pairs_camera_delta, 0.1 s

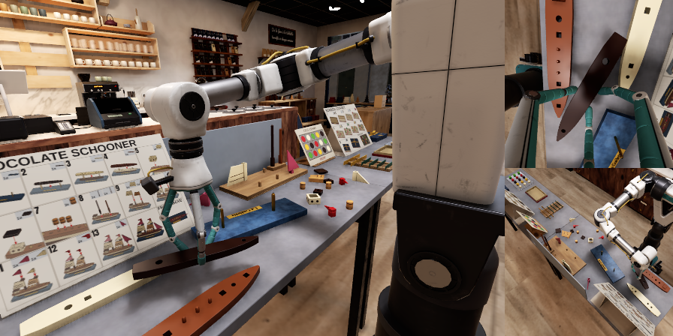R -112 170 525, 4 95 30, -38 -26 89, 44, tips 0 -32 200, 23 13 198, -23 13 198. Base. Camera 386, -3 -95 -30

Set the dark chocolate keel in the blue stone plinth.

position x=+14 y=-37 z=+19 rotation rx=+0.6 ry=+20.5 rz=+6.4 grip=-15 thumb thumb_x=+0 thumb_y=+14 thumb_z=-3 index index_x=-3 index_y=-10 index_z=-2 middle middle_x=+3 middle_y=-10 middle_z=-2 | base forward=+0 left=+0 turn_left=+0.0
